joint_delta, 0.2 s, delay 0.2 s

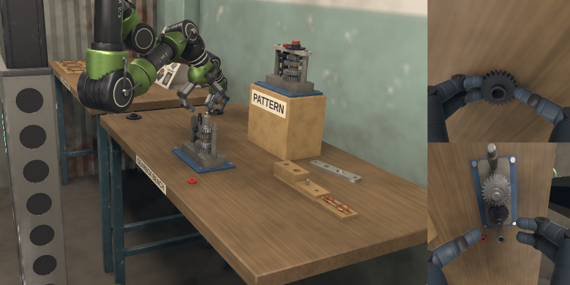R joints -36 -14 127 -22 -81 -147, 372 -57 152, -3 0 -100, -100 -1 3, 47, tips 0 -33 130, 12 32 131, -12 32 131. L joints 15 27 51 -14 -39 -159, 656 387 0, 0 0 -100, 88 47 0, 40, tips 0 29 129, 12 -28 131, -12 -28 131. Torso joints 761. Base. Camera -224 -1330 529, 43 84 -32, 90 -44 3

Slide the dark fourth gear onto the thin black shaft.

R503501505502494494501t500500500i500500500m500501500 L498493518501489499485t500490496i500507498m500508498 B500500500
